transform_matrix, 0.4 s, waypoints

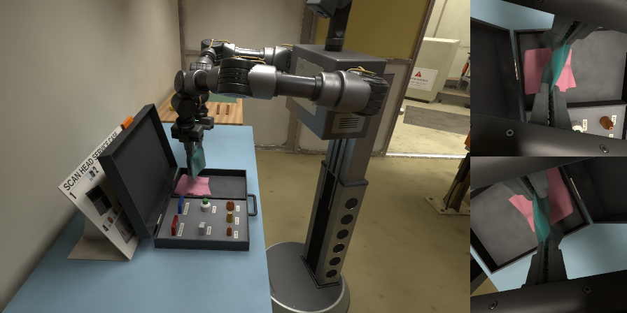R 530 -91 175, 8 15 -99, 88 -47 0, 3. L 569 -22 176, -8 -15 -99, -88 47 0, 4. Base. Camera 617 979 697, -20 -86 -47, -98 21 3
right matrix: 0.468 0.880 0.078 0.530 0.867 -0.474 0.150 -0.091 0.169 -0.002 -0.986 0.175; gripper: 0.003
left matrix: -0.467 -0.880 -0.081 0.569 -0.868 0.474 -0.147 -0.022 0.168 0.002 -0.986 0.176; gripper: 0.004
base: 0.000 0.000 0.000

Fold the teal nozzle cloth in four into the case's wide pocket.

right matrix: 0.467 0.881 0.078 0.530 0.868 -0.473 0.152 -0.094 0.171 -0.004 -0.985 0.175; gripper: 0.000
left matrix: -0.466 -0.881 -0.081 0.569 -0.869 0.473 -0.144 -0.025 0.166 0.003 -0.986 0.176; gripper: 0.000
base: -0.005 0.000 0.037
